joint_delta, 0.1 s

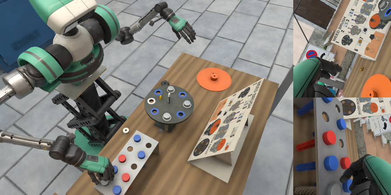R joints 64 98 -69 120 77 -35 -23, 473 -390 147, 31 -31 -90, 71 70 0, 25, tips 15 19 124, 15 75 126, 6 44 74, -10 40 66, -22 39 60. L joints -7 39 51 127 72 -77 -39, 419 450 253, 47 17 -87, -80 51 -33, 96, tips 15 12 123, 21 -106 124, 4 -106 125, -13 -107 122, -28 -104 102. Torso joints 244. Base. Camera 805 -538 966, -37 54 -76, 86 51 -5

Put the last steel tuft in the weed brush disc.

R491497492500480513513499t500499500i500500500m500499499r500500500l500500500
